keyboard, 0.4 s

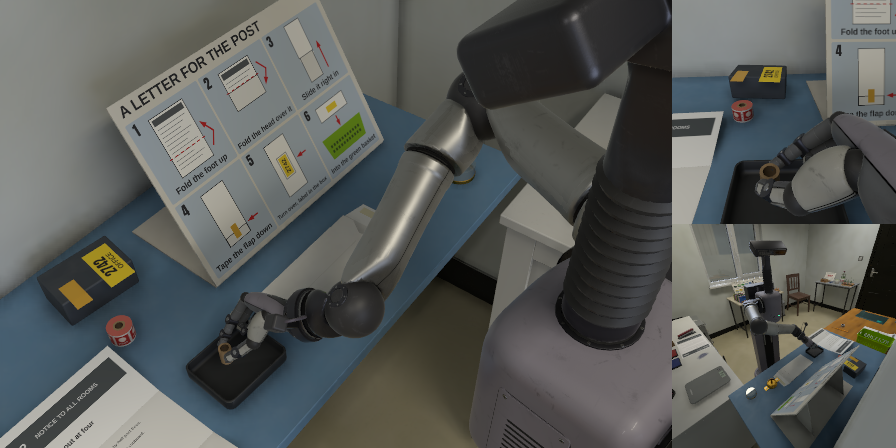R -171 790 555, -67 67 -32, -43 1 90, 5, tips 13 25 105, 13 49 106, 6 38 53, -9 35 47. Base. Camera 846, -3 72 70, 100 4 0

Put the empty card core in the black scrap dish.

> f21 w3 x5
